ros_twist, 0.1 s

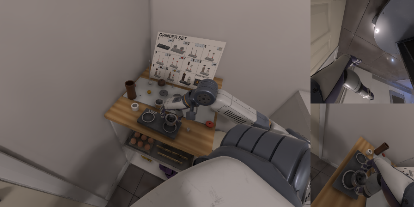R 356 -322 927, 0 0 -100, 90 44 0, 49, tips 15 13 124, 23 77 125, 6 77 125, -10 42 56, -22 41 51. L 118 216 583, -98 2 -21, -19 -46 87, 96, tips 15 12 123, 21 -106 124, 4 -106 125, -13 -107 122, -28 -104 102. Base. Head -37 47. Camera 114 -48 1413, 55 -41 -73, -60 -80 0

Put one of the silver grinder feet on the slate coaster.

right_twist: {linear: {x: -0.024, y: 0.030, z: -0.026}, angular: {x: 0.00, y: 0.01, z: 0.15}}
right_gripper: {position: 0.034}
right_thumb: {thumb_x: 0.000, thumb_y: 0.000, thumb_z: 0.000}
right_index: {index_x: 0.000, index_y: 0.000, index_z: 0.000}
right_middle: {middle_x: 0.000, middle_y: 0.000, middle_z: 0.000}
right_ring: {ring_x: 0.000, ring_y: 0.000, ring_z: 0.000}
right_little: {little_x: 0.000, little_y: 0.000, little_z: 0.000}
left_twist: {linear: {x: 0.000, y: 0.000, z: 0.000}, angular: {x: 0.00, y: 0.00, z: 0.00}}
left_gripper: {position: 0.096}
left_thumb: {thumb_x: 0.000, thumb_y: 0.000, thumb_z: 0.000}
left_index: {index_x: 0.000, index_y: 0.000, index_z: 0.000}
left_middle: {middle_x: 0.000, middle_y: 0.000, middle_z: 0.000}
left_ring: {ring_x: 0.000, ring_y: 0.000, ring_z: 0.000}
left_little: {little_x: 0.000, little_y: 0.000, little_z: 0.000}
cmd_vel: {linear: {x: 0.000, y: 0.000}, angular: {z: 0.00}}
head: {pan: 0.00, tilt: 0.00}
